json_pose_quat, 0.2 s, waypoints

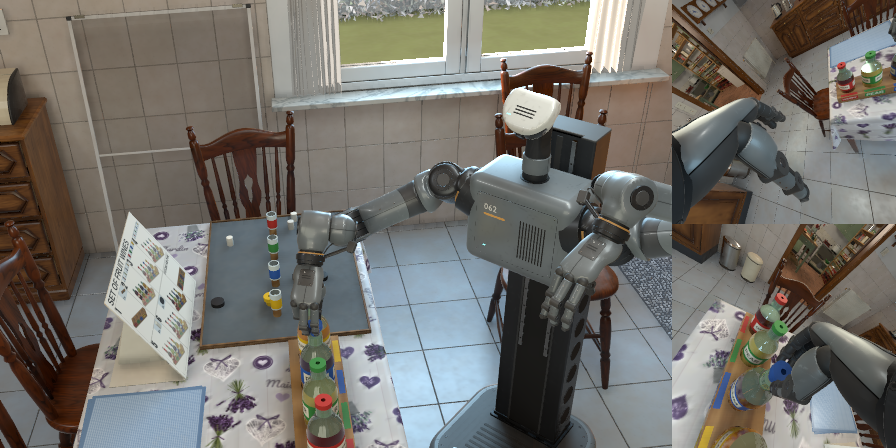R 610 -221 234, 0 0 -100, 88 48 0, 27, tips 17 22 124, 25 66 125, 6 65 125, -14 42 57. L 461 298 459, 1 -1 -100, -99 17 -1, 96, tips 17 13 122, 29 -106 123, 6 -107 125, -18 -107 121. Base. Camera 1532 725 1321, -62 -58 -53, -66 75 -4
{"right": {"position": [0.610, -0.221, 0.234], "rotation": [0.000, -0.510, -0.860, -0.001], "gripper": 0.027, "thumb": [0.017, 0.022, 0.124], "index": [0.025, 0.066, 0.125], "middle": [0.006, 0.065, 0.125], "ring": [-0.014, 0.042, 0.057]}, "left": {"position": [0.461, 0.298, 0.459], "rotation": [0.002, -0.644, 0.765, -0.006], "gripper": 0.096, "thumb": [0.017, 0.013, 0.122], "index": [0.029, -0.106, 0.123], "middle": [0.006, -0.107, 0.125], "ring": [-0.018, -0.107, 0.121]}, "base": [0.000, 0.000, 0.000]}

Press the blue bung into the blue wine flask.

{"right": {"position": [0.610, -0.222, 0.226], "gripper": 0.012, "thumb": [0.021, 0.058, 0.111], "index": [0.024, 0.047, 0.119], "middle": [0.006, 0.048, 0.118], "ring": [-0.013, 0.042, 0.057]}}
